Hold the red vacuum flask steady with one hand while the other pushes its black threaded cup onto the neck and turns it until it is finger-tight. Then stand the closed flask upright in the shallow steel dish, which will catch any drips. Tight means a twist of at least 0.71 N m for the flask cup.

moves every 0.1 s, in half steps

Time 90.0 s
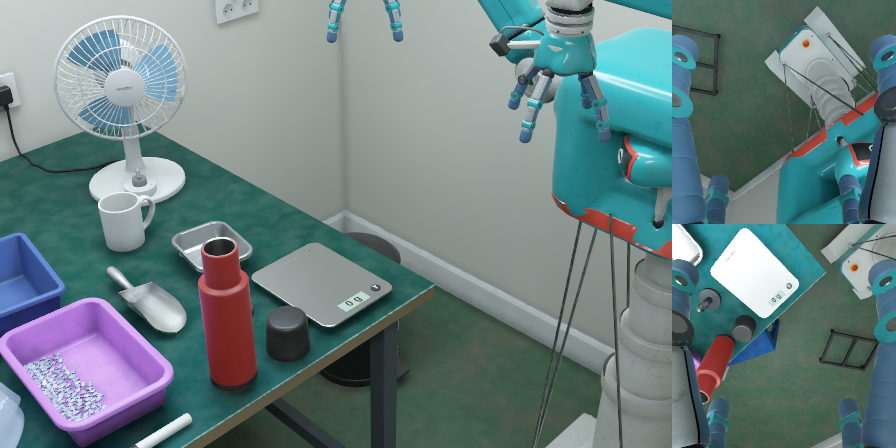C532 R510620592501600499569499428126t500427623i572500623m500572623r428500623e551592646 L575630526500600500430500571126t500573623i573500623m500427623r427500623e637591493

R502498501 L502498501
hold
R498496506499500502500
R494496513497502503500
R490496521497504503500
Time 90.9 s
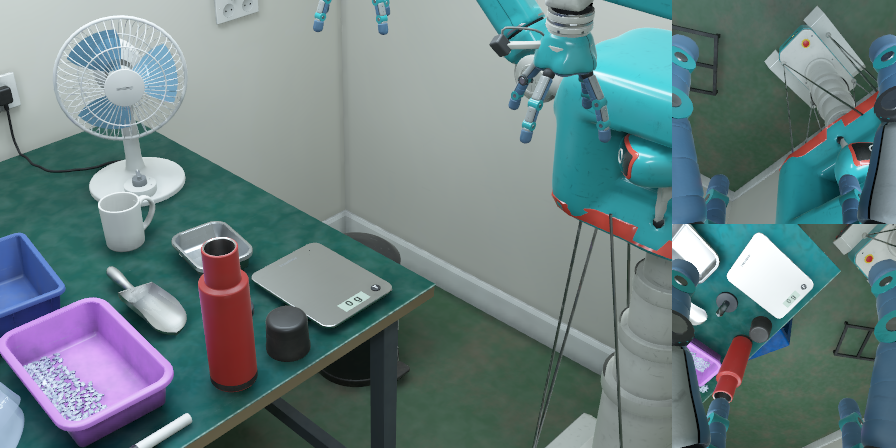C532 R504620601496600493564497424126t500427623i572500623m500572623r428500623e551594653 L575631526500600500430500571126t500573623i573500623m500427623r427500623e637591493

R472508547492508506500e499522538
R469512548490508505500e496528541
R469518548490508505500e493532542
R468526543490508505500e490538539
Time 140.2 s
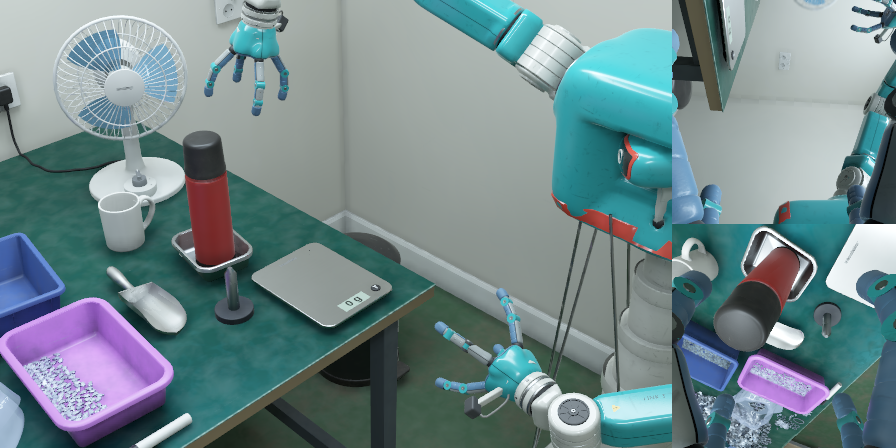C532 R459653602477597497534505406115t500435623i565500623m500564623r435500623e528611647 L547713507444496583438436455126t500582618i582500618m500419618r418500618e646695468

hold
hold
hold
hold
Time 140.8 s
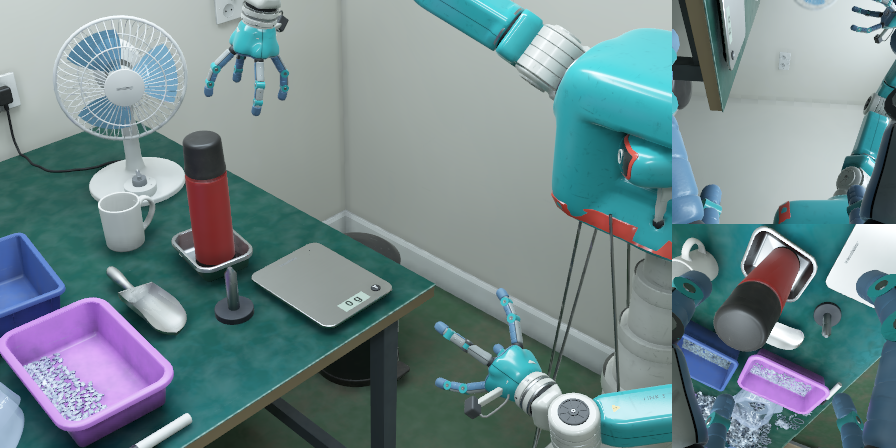C532 R459653602477597497534505406115t500435623i565500623m500564623r435500623e528611647 L547713507444496583438436455126t500582618i582500618m500419618r418500618e646695468

done
